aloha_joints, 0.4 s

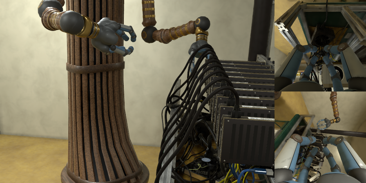R joints 51 45 -50 59 104 -109 -51, 676 -316 1231, -16 94 -31, 66 34 67, 40, tips 0 -34 179, 26 0 179, 0 26 179, -26 0 179. L joints -54 -1 59 109 23 -88 -91, 622 181 1042, 35 -35 -87, 7 93 -35, 40, tips 0 32 179, 28 0 179, 0 -28 179, -28 0 179. Torso joints 668. Camera 1798 -1111 1392, -77 58 -25, 60 80 2
[-0.944, -0.024, 1.021, 1.904, 0.409, -1.534, -1.590, 0.20, 0.000, 0.032, 0.179, 0.028, 0.000, 0.179, 0.000, -0.028, 0.179, -0.028, 0.000, 0.179, 0.895, 0.785, -0.872, 1.027, 1.815, -1.910, -0.883, 0.21, 0.000, -0.034, 0.179, 0.026, 0.000, 0.179, 0.000, 0.026, 0.179, -0.026, 0.000, 0.179, 0.668]

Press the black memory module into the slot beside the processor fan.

[-0.940, 0.016, 0.996, 1.760, 0.371, -1.409, -1.622, 0.10, 0.000, 0.020, 0.175, 0.014, 0.000, 0.173, 0.000, -0.014, 0.173, -0.014, 0.000, 0.173, 0.894, 0.785, -0.872, 1.026, 1.814, -1.910, -0.883, 0.09, 0.000, -0.025, 0.178, 0.024, 0.000, 0.178, 0.000, 0.024, 0.178, -0.024, 0.000, 0.178, 0.668]
